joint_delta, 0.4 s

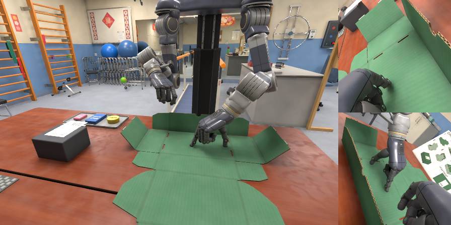R joints 42 -3 -32 120 35 -88 -49, 394 -136 825, 12 10 -99, 69 71 15, 30, tips 16 16 107, 16 78 108, 6 44 74, -10 40 66, -21 39 59. L joints 16 33 -40 69 51 -75 -61, 503 41 727, 1 3 -100, -19 98 3, 70, tips 16 9 123, 16 -108 123, 6 -44 74, -10 -40 66, -22 -39 60. Torso joints 535. Base. Camera 1011 24 1052, -90 -22 -38, -24 97 -2

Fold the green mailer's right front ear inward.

R516524531388548477357500t500500501i500500500m500500500r500500500l500500500 L496496495482493504495496t503499500i503503501m500500499r500500500l500500500 T499 B500500500
